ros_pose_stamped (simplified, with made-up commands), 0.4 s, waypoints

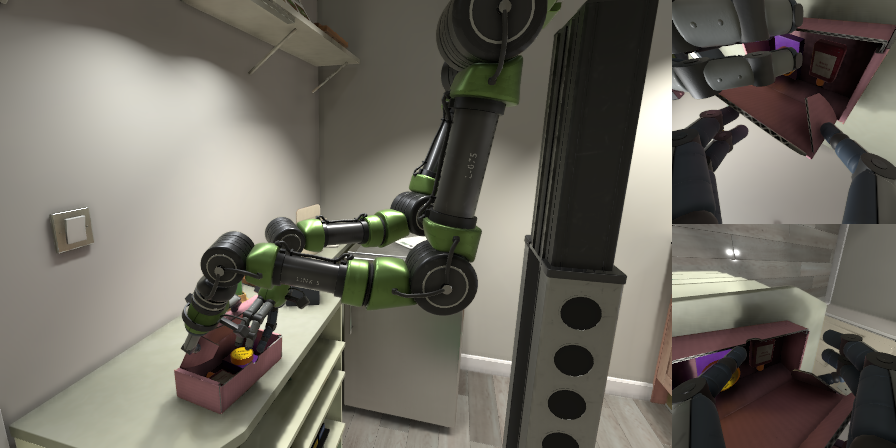R 494 190 110, 17 60 -78, -10 80 59, 84, tips 0 -51 146, 12 50 146, -12 50 147. L 565 230 158, 41 -64 -66, 29 77 -56, 84, tips 0 50 146, 12 -56 146, -12 -48 147. Base. Camera 106 833 540, 29 -93 -23, -95 -30 0
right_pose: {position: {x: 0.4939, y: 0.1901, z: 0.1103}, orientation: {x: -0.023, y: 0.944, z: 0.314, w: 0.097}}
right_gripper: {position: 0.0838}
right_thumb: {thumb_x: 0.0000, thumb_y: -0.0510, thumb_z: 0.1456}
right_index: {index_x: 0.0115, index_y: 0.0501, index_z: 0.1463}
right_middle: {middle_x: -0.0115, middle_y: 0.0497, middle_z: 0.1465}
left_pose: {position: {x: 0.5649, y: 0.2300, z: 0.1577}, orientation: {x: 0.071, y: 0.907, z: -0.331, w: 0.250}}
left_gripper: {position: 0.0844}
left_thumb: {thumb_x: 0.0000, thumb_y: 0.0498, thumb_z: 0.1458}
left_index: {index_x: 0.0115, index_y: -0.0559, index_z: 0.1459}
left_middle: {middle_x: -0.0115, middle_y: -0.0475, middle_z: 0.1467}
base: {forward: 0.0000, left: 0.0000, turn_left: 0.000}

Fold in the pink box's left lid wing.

right_pose: {position: {x: 0.4911, y: 0.1891, z: 0.1084}, orientation: {x: -0.018, y: 0.942, z: 0.324, w: 0.086}}
right_gripper: {position: 0.1081}
right_thumb: {thumb_x: 0.0000, thumb_y: -0.0750, thumb_z: 0.1406}
right_index: {index_x: 0.0115, index_y: 0.0505, index_z: 0.1463}
right_middle: {middle_x: -0.0115, middle_y: 0.0506, middle_z: 0.1464}
left_pose: {position: {x: 0.5509, y: 0.2709, z: 0.1696}, orientation: {x: -0.111, y: 0.840, z: -0.504, w: 0.165}}
left_gripper: {position: 0.0842}
left_thumb: {thumb_x: 0.0000, thumb_y: 0.0518, thumb_z: 0.1458}
left_index: {index_x: 0.0115, index_y: -0.0499, index_z: 0.1464}
left_middle: {middle_x: -0.0115, middle_y: -0.0501, middle_z: 0.1467}
base: {forward: 0.0000, left: 0.0001, turn_left: 0.000}
